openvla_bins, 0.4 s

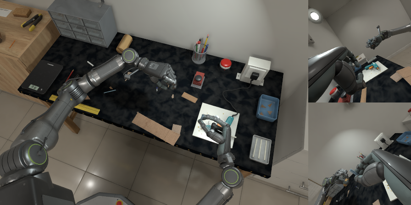R 206 74 914, -73 -55 41, 68 -67 31, 5, tips 18 43 148, 28 66 150, 8 67 149, -12 50 69, -25 49 62. L 79 -64 1056, 56 65 51, -68 1 73, 11, tips 21 -35 128, 21 -76 130, 8 -52 88, -12 -48 79, -26 -47 71. Camera 1059, -5 -48 -87

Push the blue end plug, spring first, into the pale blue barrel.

108 132 136 100 101 111 0 128 128 128 128 128 128 128 128 128 128 128 128 128 128 128 93 112 172 210 144 141 25 128 128 128 128 128 128 128 128 128 128 128 128 128 128 128
